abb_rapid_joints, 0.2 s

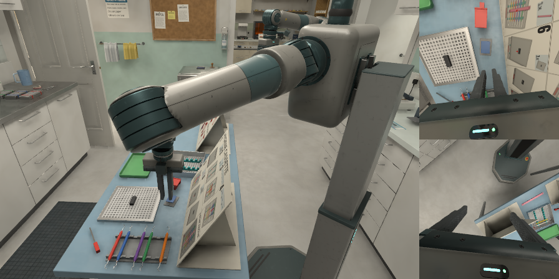R joints 103 59 -86 131 -75 97 -107, 441 -280 405, 0 0 -100, 0 100 0, 128. L joints 56 84 -92 124 -115 63 -5, 364 470 92, 0 0 -100, -79 -62 0, 18. Torso joints 924. Base. Camera -211 884 682, 59 -66 -46, -74 -67 1
T_ROB_R: MoveAbsJ [102.8,59.2,-85.8,131.2,-75.0,96.9,-106.7], vmax, fine, tool0;
T_ROB_R: g_MoveTo 128.0;
T_ROB_L: MoveAbsJ [56.1,83.9,-91.7,124.3,-115.1,63.4,-5.2], vmax, fine, tool0;
T_ROB_L: g_MoveTo 18.0;
Set_torso [923.5];
Set_base [0.0,0.0,0.0];

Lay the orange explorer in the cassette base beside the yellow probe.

T_ROB_L: MoveAbsJ [53.0,92.2,-93.4,124.4,-114.7,56.7,-11.6], vmax, fine, tool0;
T_ROB_L: g_MoveTo 15.0;
Set_base [0.0,-0.1,0.0];
